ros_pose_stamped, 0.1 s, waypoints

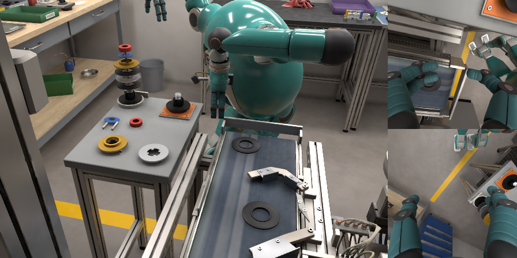R 317 -194 272, 0 0 -100, 0 100 0, 126, tips 0 -75 146, 12 74 147, -12 74 147. L 320 304 68, -1 0 -100, -55 -83 1, 48, tips 0 33 130, 12 -32 131, -12 -32 131. Base. Camera 831 1094 597, -40 -74 -53, -88 47 0
right_pose: {position: {x: 0.3173, y: -0.1939, z: 0.2719}, orientation: {x: 0.000, y: 1.000, z: 0.001, w: 0.000}}
right_gripper: {position: 0.1261}
right_thumb: {thumb_x: 0.0000, thumb_y: -0.0749, thumb_z: 0.1456}
right_index: {index_x: 0.0115, index_y: 0.0736, index_z: 0.1467}
right_middle: {middle_x: -0.0115, middle_y: 0.0736, middle_z: 0.1467}
left_pose: {position: {x: 0.3195, y: 0.3042, z: 0.0679}, orientation: {x: 0.957, y: -0.289, z: -0.006, w: 0.004}}
left_gripper: {position: 0.0484}
left_thumb: {thumb_x: 0.0000, thumb_y: 0.0335, thumb_z: 0.1298}
left_index: {index_x: 0.0115, index_y: -0.0318, index_z: 0.1309}
left_middle: {middle_x: -0.0115, middle_y: -0.0322, middle_z: 0.1308}
base: {forward: 0.0000, left: 0.0000, turn_left: 0.000}

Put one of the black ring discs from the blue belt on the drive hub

right_pose: {position: {x: 0.3173, y: -0.1939, z: 0.2718}, orientation: {x: 0.000, y: 1.000, z: 0.001, w: 0.000}}
left_pose: {position: {x: 0.3114, y: 0.3313, z: 0.0579}, orientation: {x: 0.991, y: -0.131, z: -0.009, w: 0.004}}
left_gripper: {position: 0.0486}
left_thumb: {thumb_x: 0.0000, thumb_y: 0.0351, thumb_z: 0.1306}
left_index: {index_x: 0.0115, index_y: -0.0317, index_z: 0.1308}
left_middle: {middle_x: -0.0115, middle_y: -0.0322, middle_z: 0.1307}
base: {forward: 0.0001, left: -0.0002, turn_left: 0.000}
